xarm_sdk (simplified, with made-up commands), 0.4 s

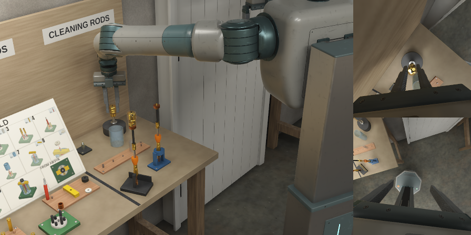R 362 -28 457, 0 0 -100, 0 -100 0, 128. L 711 457 110, 0 0 -100, -34 -94 0, 30. Base. Camera -1003 885 1032, 81 -34 -48, -40 -92 -2
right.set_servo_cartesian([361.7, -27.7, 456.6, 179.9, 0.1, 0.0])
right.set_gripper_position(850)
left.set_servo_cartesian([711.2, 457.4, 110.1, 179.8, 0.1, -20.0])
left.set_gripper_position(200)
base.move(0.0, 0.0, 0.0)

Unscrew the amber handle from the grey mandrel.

right.set_servo_cartesian([361.8, -27.8, 456.3, 179.9, 0.1, 0.0])
left.set_servo_cartesian([711.1, 456.8, 110.4, 179.9, 0.2, 42.3])
left.set_gripper_position(167)
base.move(0.0, -0.1, 0.0)
